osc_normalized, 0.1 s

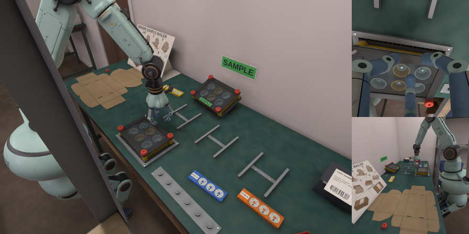R 307 -267 101, 0 -1 -100, -35 -94 1, 38, tips 0 -27 147, 24 14 146, -23 13 147. Base. Camera -68 -844 694, 48 59 -65, 75 -66 -4

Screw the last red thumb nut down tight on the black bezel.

[0.023, 0.156, -0.008, 0.002, 0.006, 0.259, 0.48, 0.000, 0.000, 0.000, 0.000, 0.000, 0.000, 0.000, 0.000, 0.000, 0.000, 0.000, 0.000]
